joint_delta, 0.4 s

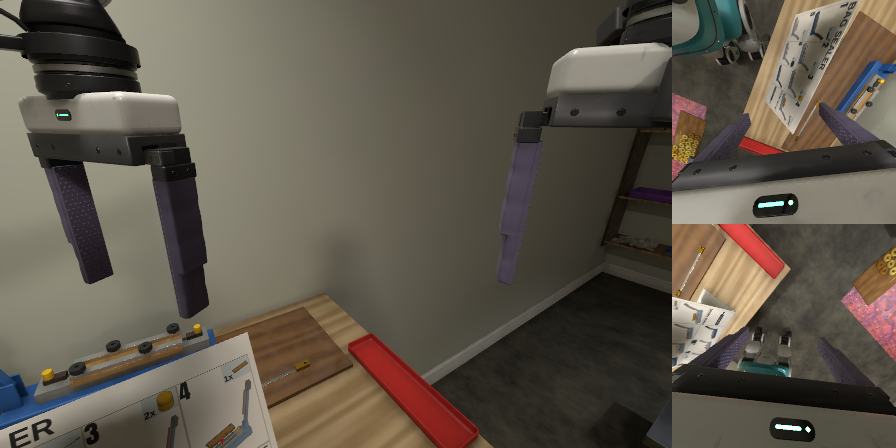R joints 127 15 -85 68 -60 115 -118, 435 -73 460, 0 0 -100, 0 -100 0, 128. L joints 1 132 32 106 141 -103 34, 310 313 434, 0 0 -100, 0 100 0, 128. Torso joints 393. Base. Head 24 19. Camera 156 38 584, 86 38 -33, 41 -91 0

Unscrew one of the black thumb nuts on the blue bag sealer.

R501499500500500501500500 L502498500501500500501500 B523497393
